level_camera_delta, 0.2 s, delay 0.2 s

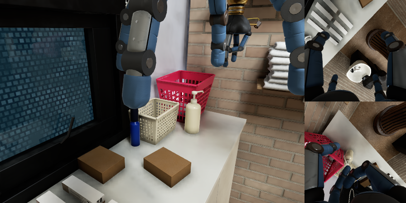R 332 125 856, 0 100 0, -55 0 -83, 122, tips 0 -75 179, -26 0 119, 0 67 179, -36 0 176. L 48 43 242, 0 100 0, 55 0 83, 195, tips 0 110 179, 110 0 179, 0 -110 179, -110 0 179. Camera 1561, 0 34 94, 100 0 0

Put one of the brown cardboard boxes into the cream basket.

R452517467500503500500t500500500i501500495m500501501r522500489 L500500500500500500500
